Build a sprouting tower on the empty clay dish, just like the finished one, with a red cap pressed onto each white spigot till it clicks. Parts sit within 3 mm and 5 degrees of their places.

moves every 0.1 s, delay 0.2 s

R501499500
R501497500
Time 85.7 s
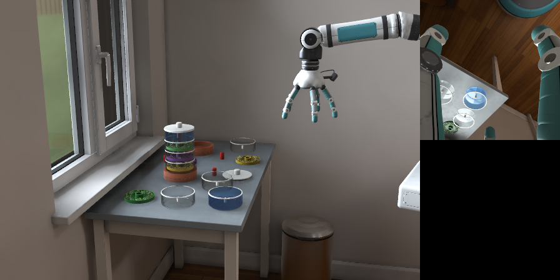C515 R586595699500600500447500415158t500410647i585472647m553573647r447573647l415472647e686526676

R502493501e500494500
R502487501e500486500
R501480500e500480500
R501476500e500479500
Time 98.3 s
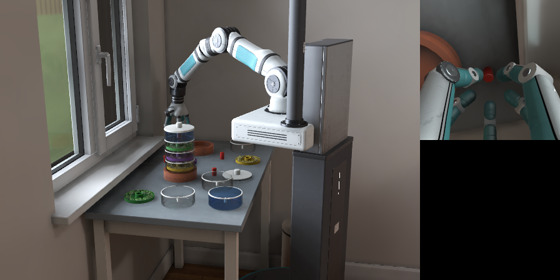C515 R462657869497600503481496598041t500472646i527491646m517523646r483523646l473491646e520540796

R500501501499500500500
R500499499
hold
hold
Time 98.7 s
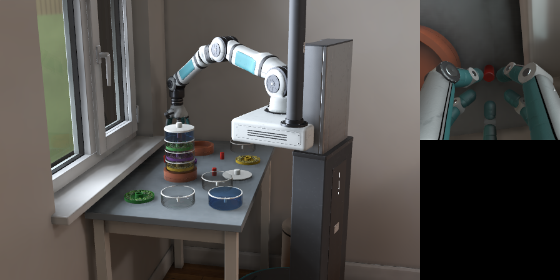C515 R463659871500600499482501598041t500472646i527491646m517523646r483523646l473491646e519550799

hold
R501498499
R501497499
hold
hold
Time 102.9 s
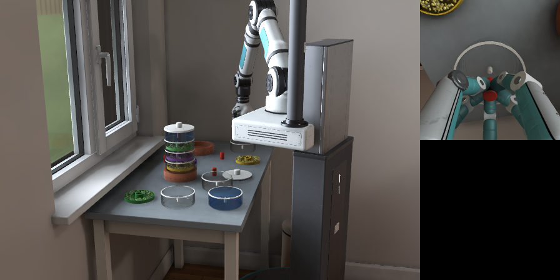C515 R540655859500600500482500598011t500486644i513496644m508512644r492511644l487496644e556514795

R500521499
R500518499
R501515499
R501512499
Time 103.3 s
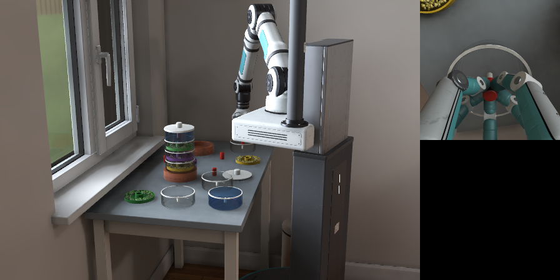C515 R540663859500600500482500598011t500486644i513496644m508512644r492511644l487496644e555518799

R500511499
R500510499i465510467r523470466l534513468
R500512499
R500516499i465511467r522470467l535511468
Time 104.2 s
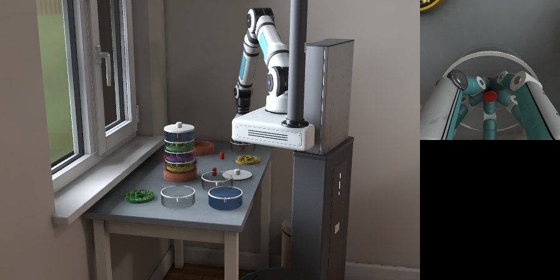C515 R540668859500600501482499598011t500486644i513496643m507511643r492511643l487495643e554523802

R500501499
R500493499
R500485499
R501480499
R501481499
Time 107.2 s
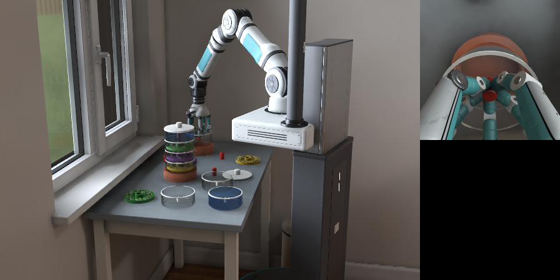C515 R489655855500600500482500598011t500486644i513496644m507511643r492511644l487495643e531523792

R501506499
R501505499
hold
R501501500
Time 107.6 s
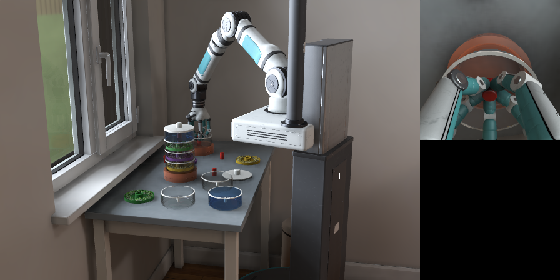C515 R489659855500600500482500598011t500486644i513496644m507511643r492511644l487495643e530526794

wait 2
R501500499t500514491i480506486m488483486r513483486l520507486
R501499499t500501500i499500500m500499500r500499500l501500500
Rt500499500i501500500m500501500r500501500l499500500
R501499499
Rt500500499i500500499m500500499r500500499l500500499
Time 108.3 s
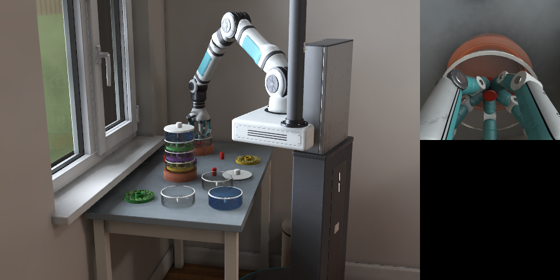C515 R489659855500600500482500598013t500485644i514496644m508512644r491512644l486495644e530526794

Rt500499499i500500499m500500499r500500499l500500499
Rt500495500i504498500m503503500r497503500l496499500
Rt500488501i511496501m507509501r493509501l489496501
Ri513495502m509511502r492511502l487496502
Rt500492502i510497502m506508502r495508502l491497502
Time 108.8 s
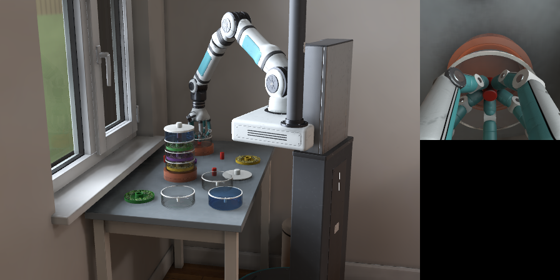C515 R489659855500600500482500598018t500483644i516495644m509514644r490514644l484495644e530526794

Ri505498502
R500493500t500496501i504499501m503503501r498504501l496499501
R500483500t500496501i504499501m503503501l496499501
R502476498501500501500t500496500r498503500
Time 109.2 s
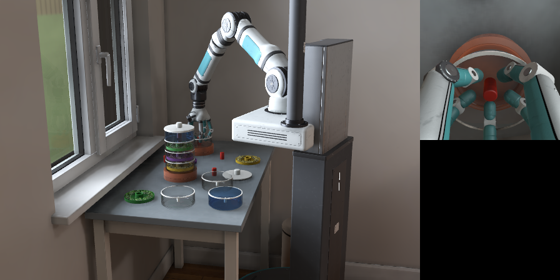C515 R489659855500600500482500598041t500471646i527491646m517524646r483523646l473491646e530526794

R505475496502500502500
R511478492506500504500r499501500
R520485486510500506500
R528490481513500508500
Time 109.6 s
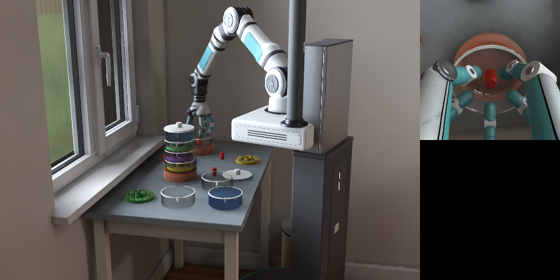C515 R490651854499600502482498598049t500467647i531490647m519526647r481526646l469490646e532519790

R531494478515500509500
R533497476515500508500
R535499475515500507500
R533500476512500506500
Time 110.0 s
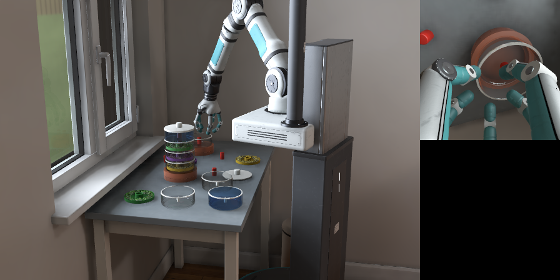C515 R500646847488597520483478596050t500467646i531490647m519526647r481527646l469490647e541506780

R530501478507500503500
R531502479502500499500
R535504477497501495500
R539507475493501494500
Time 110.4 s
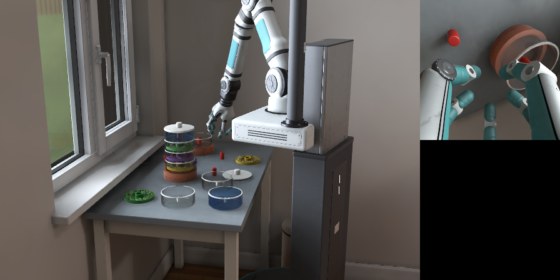C515 R513646837480591537486460591050t500467646i531490647m520526647r481527646l469490647e549499773

R541511473491501493500
R539513476490500493500
R532514480489500493500
R526516484488500494500
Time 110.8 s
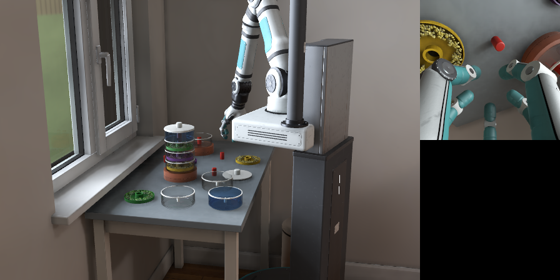C515 R529649826487595529484469594050t500467646i531490647m520526647r481527646l469490647e554496771

R522520488486500494500
R517522491486500495500
R510519495489500496500
R504513498493500497500
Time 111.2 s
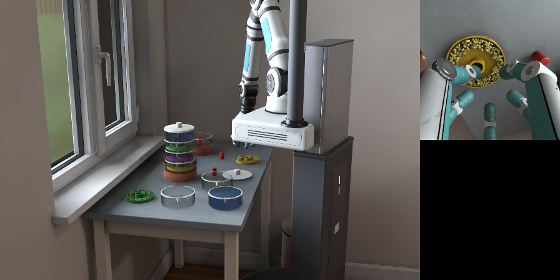C515 R541657818496599511481488598050t500467646i531490647m520526647r481527646l469490647e555499777

R501506499
hold
hold
hold
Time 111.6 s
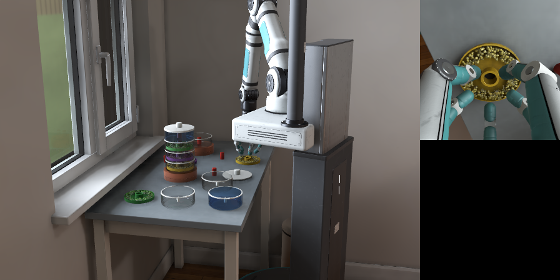C515 R544663817500600500481500598050t500467646i531490647m520526647r481527646l469490647e554505784

R500505500t500503500i497501500m498498500r501498500l502501500
R500511500t500506500i493502500m496495500r503495500l506502500
R500514499t500509500i490503500m494492500r505492500l509503500
R500514499t500511500i494502500m494491500r507491500l510503500
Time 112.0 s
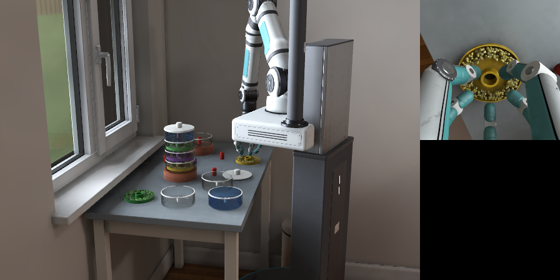C515 R544664816500600500481500598049t500467646i531490647m519526647r481527646l469490647e554505785

R500511499t500505500i494502500m497495500r503496500l505502500
R500507500t500504500i496501500m497496500r503496500l505501500
R501503500t500506498i489503496m494492496r505493496l509503496
Rt500511495i483505491m490486491r510487492l516505492
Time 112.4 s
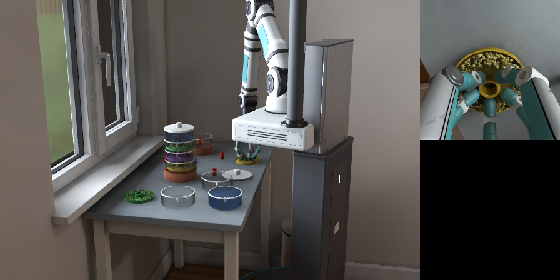C515 R543670816500600500481500598029t500478647i523493647m514518647r486518647l478493647e552509790

Rt500511494i484505491m490487491l515505491
Rt500508495i488504493m493490493r507491494l512504493
R500497499t500506497i491503495m495492495r506493496l509504495
R499488500t500505497
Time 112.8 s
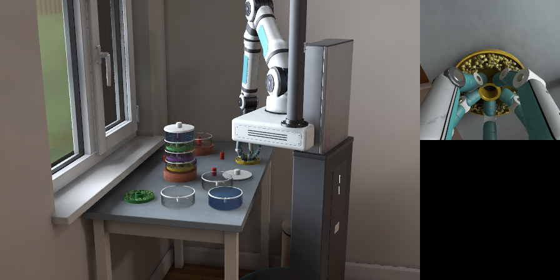C515 R544671816500600500481500598024t500480646i519494646m512516646r488516646l480493646e552510790

R496477503t500507496i489503494m494490494r507492494l511504494
R486469510m493490494r508491494l512504494
R475465516t500509496i487504493m492488493r509489493l513505493
R468467522500501500500t500512494i483505490m490485490r511486491l517506490
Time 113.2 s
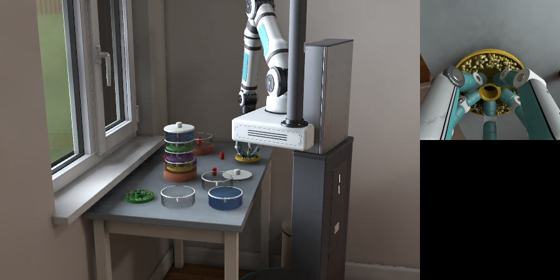C515 R543666817500600500481500598025t500480646i519494646m512516646r487516646l480494646e553507787

R464472525t500514493i480506488m488482488r513484489l520508488
R462477527t500514492i479506487m488482487r513483488l521508487
R460480527i480506488m488483488l520508488
R460483528t500513493r512485489
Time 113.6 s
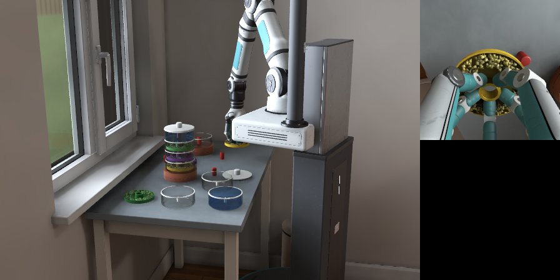C515 R530652826500600500482500598023t500480645i519494646m512516646r488516645l481494646e550502779

R459485529i481505489m489483489l519507489
R459488529
R458491529
R459496528
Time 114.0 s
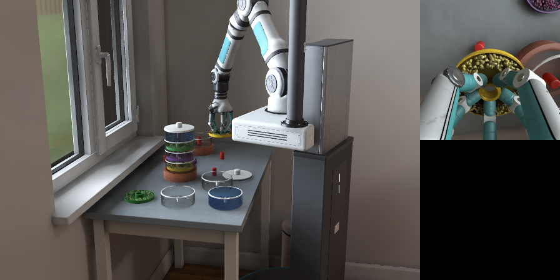C515 R512645839501600500482500598023t500480645i519494646m511516646r488516645l481494646e544505781

R461501527
R471508520t500511494i483504491m490485490r511487491l517507490
R482512512t500510495i485504492m492487492r509488492l515506492
R493509505t500511494i483504491m490485490r511487491l517507490
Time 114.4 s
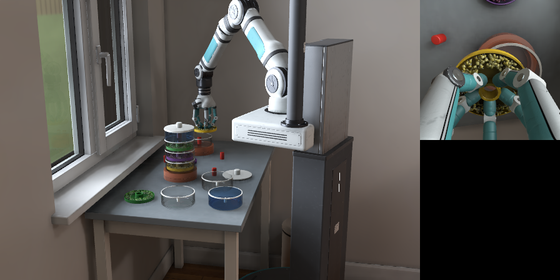C515 R494643852501600500482500598023t500480645i519494646m512516646r488516645l481494646e535514787

Rt500508496i487503493m493488493r508490493l513506493
hold
Rm493489493r508490494
hold
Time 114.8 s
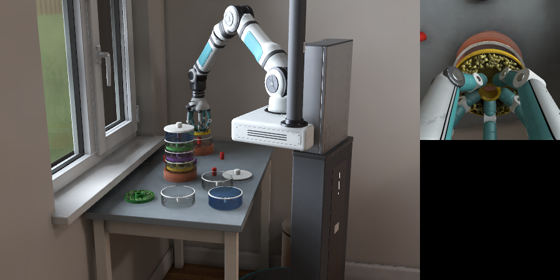C515 R489647855500600500482500598024t500480645i519494646m512516646r488516645l481494646e532519790

hold
R501505499
R501510499
R501511499
R501510499
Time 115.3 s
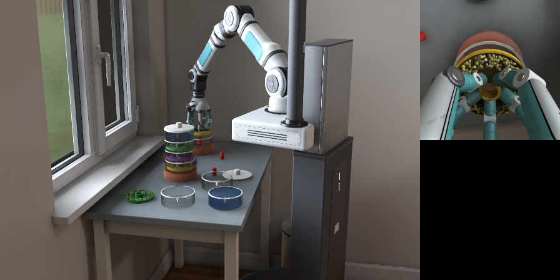C515 R489648855500600500482500598024t500480646i519494646m512516646r488516646l481494646e532519790

R501512499
R501515500
R501515500
R501513500
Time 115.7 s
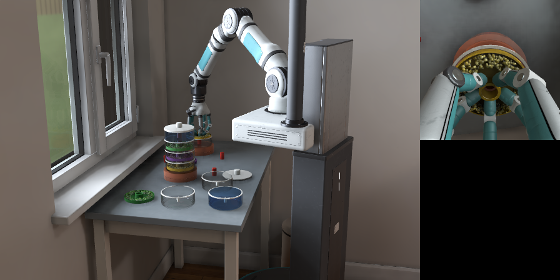C515 R489655855500600500482500598024t500480646i519494646m512516646r488516646l481494646e531523792

R501510499
R500507499
R500503499
hold
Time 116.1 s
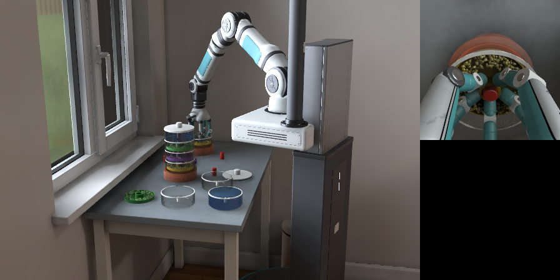C515 R489660855500600500482500598024t500480646i519494646m512516646r488516646l481494646e530526794

Ri487504493m492489493r508489493l513504492
hold
hold
hold
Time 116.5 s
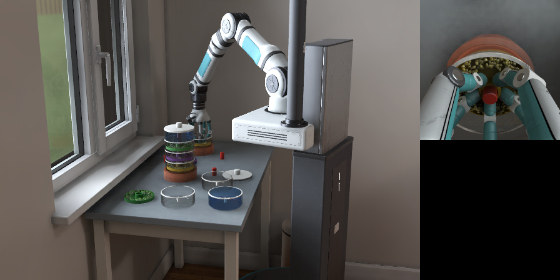C515 R489661855500600500482500598024t500480646i519494646m512516646r488516646l481494646e529526794

R501500500t500510495m492488493l514506493
hold
R501500499
Rt500511494i484504491m491486491r510487491l516506491
Rt500513493i482505490m490484489r511485490l518507489
Rt500514493i480506489m489482488r512484489l520507488
Rt500507497i490503495m494491495r506492495l510504495
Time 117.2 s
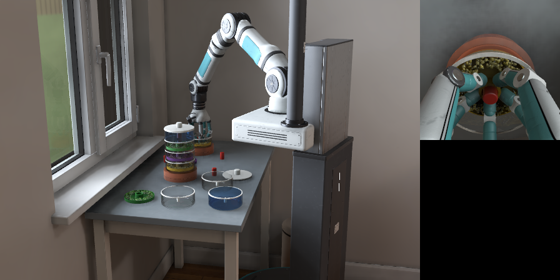C515 R489661855500600500482500598023t500480645i519494646m512516646r488516645l481494646e529526794

R501499500t500499500i500500501m500500501r500500501l500500501
Ri501500500m500501500r500501500l499500500
Rt500499500m501501500r500501500
Ri501500499r500501499l499500499
Rt500499499m501501499r499501499
Rt500495500i505498500m503504500r497504500l495498500
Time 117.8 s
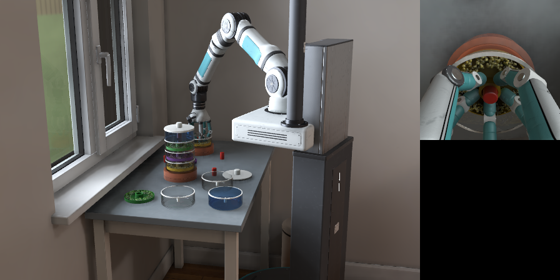C515 R489661855500600500482500598027t500478646i521494646m513517646r487518646l479493646e529526794

R501497499t500493500i507497500m505506500r496506500l493498500
R501488499t500495501i509496501m505507501r495507501l492497501
R501478499t500496501i508497501m505507501r496506501l493498501
R502470498i502499501m502502501r499502501l498499501
R505468493501500501500m500500501r501499500
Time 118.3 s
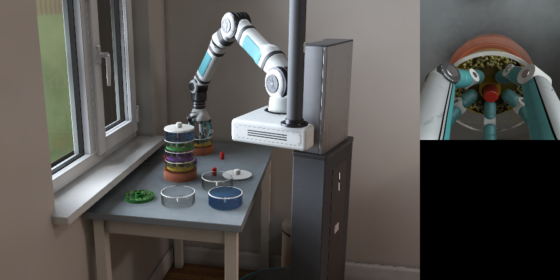C515 R489659855500600500482500598038t500473646i526492646m516522646r484522646l474491646e530525793

R512472482505500504500i498501500m499498500r501498500l502501500
R518480473510500507500r501499500
R521487468513500508500
R521493468514500509500
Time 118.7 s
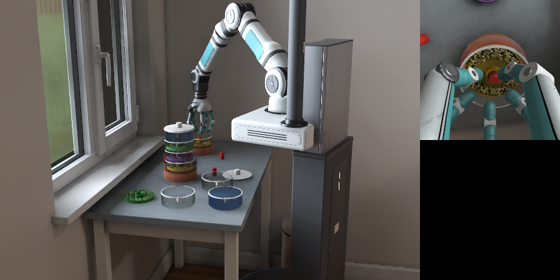C515 R491647851497600504482496598042t500471646i528491647m518524647r483524646l472491647e535514786

R521497470514500510500
R521499470514500510500
R522501468514500509500
R522504467513500508500
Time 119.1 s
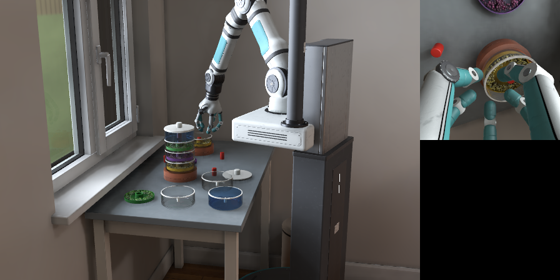C515 R500643838484596524484473595041t500471646i528491647m517523647r483523646l473491646e543501773

R518507473509500505500
R513509482504500503500
R507507491
hold
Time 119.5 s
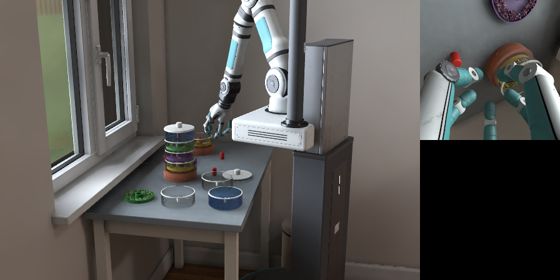C515 R509645825473587542488454588041t500471646i528491647m517523647r483523646l473491646e547496767

hold
hold
hold
B499500500
B491498500
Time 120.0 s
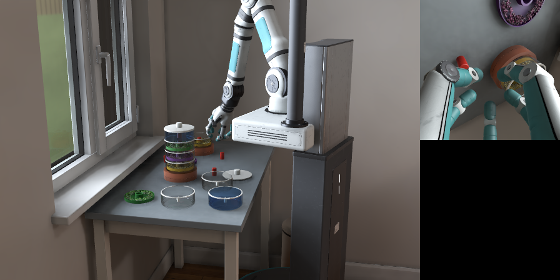C515 R510646823473587542489454588041t500471646i528491647m517523647r483523646l473491646e547497768

B476495500
B461492500
B451490500
B449489500
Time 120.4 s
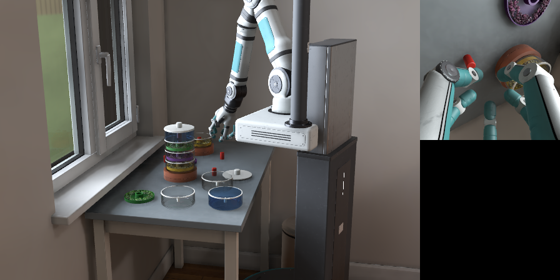C515 R515647821473587541488454588041t500471646i528491647m517523647r483523646l473491646e551496766

B454490500
B465493500
B481496500
hold
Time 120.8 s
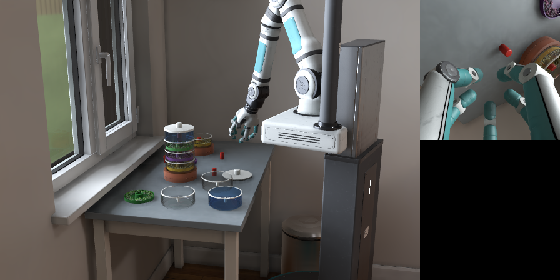C515 R537646814472587542489454588041t500471646i528491647m517523647r483523646l473491646e571497759

hold
hold
hold
hold
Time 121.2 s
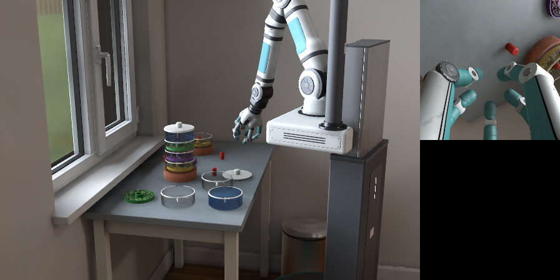C515 R538647813473587541489454588041t500471646i528491647m517523647r483523646l473491646e576497757

hold
hold
hold
R495496503499500500500
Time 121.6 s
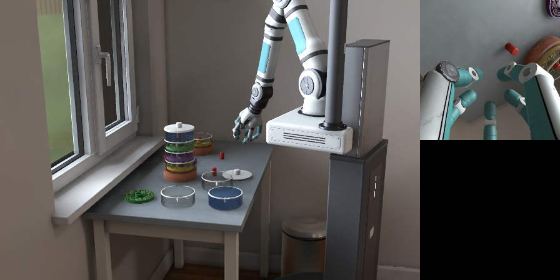C515 R539646813473587541489454588041t500471646i528491647m517523647r483523646l473491646e576497757

R488493507496500499500
R481497512493500496500
R477505514489500494500
R476510514487500492500
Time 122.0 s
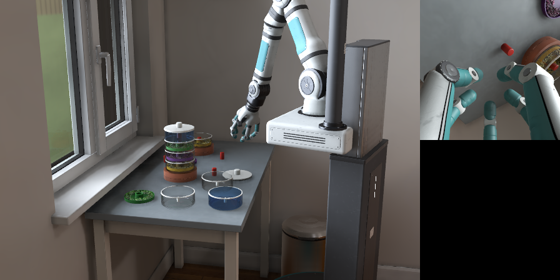C515 R535645815474589538488458590041t500471646i528491647m517523647r483523646l473491646e576496756

R479511514486500491500
R480511513487500490500
R480512512487500491500
R481515512487500491500
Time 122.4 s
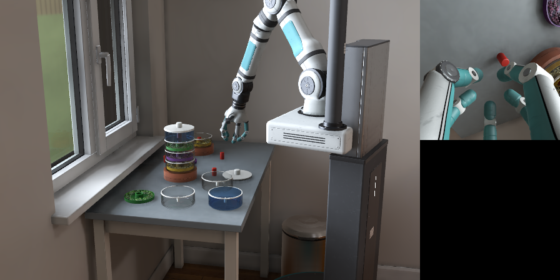C515 R525650821486597520484478596041t500471646i528491647m517523647r483523646l473491646e569502763

R481517512489500492500
R484518509493500495500
R490515506496500497500
R496508503
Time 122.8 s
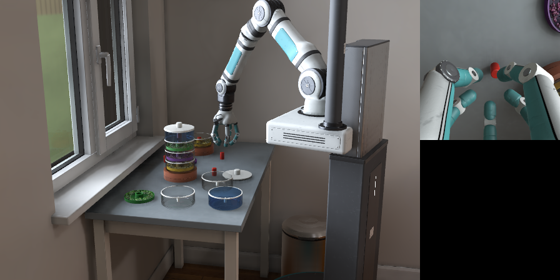C515 R517657826498600502482497598041t500471646i528491647m517523647r483523646l473491646e560514772

hold
hold
hold
R501507500t500501500i498501500m499499500r500499500l501500500
